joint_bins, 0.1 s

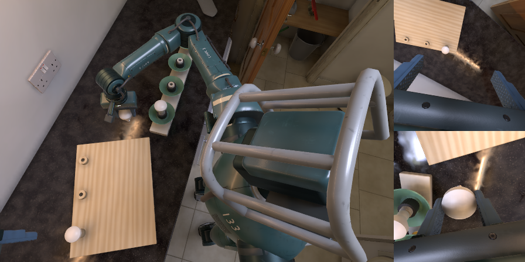R joints 94 76 -96 114 -91 87 -51, 397 -356 150, 2 -1 -100, 100 -1 2, 49. L joints 152 5 -134 51 -24 110 -148, 447 102 546, 0 0 -100, 0 100 0, 110. Torso joints 492. Base. Camera 227 49 903, -11 -38 -92, -99 12 7

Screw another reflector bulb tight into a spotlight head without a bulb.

128 145 130 130 129 131 109 106 128 128 128 128 128 128 128 255 128 128 128 128
